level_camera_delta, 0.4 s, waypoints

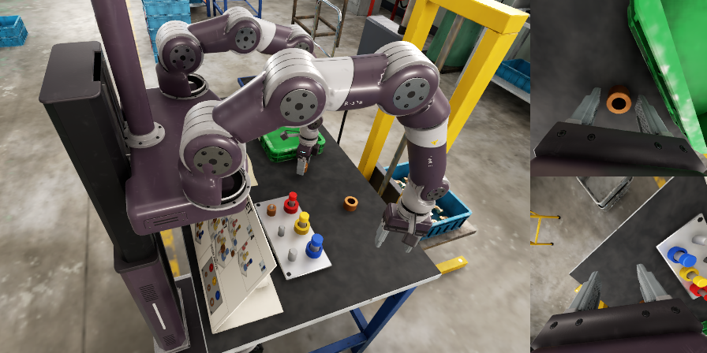R 364 679 462, 1 100 -1, -98 1 18, 63. L 192 837 915, 1 100 1, 38 -1 93, 62. Base. Camera 1660, 4 70 71, 100 -5 0

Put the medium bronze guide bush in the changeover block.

R500500500 L500500501500500500460 B500500500
